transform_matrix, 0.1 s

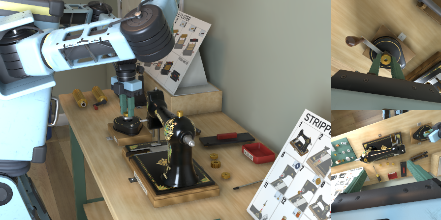R 382 -199 410, 0 0 -100, 0 100 0, 110. L 348 108 85, 0 1 -100, 47 -89 0, 27. Base. Camera 0 -1461 696, 28 89 -35, 95 -30 0
right matrix: -1.000 -0.001 0.003 0.382 -0.001 1.000 0.003 -0.199 -0.003 0.003 -1.000 0.410; gripper: 0.110
left matrix: 0.885 0.465 0.002 0.348 0.465 -0.885 0.005 0.108 0.004 -0.003 -1.000 0.085; gripper: 0.027
base: 0.000 0.000 0.000

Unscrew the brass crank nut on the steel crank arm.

right matrix: -1.000 -0.001 0.002 0.383 -0.001 1.000 0.003 -0.199 -0.002 0.003 -1.000 0.410
left matrix: 0.592 0.806 0.000 0.348 0.806 -0.591 0.006 0.107 0.004 -0.003 -1.000 0.085; gripper: 0.000
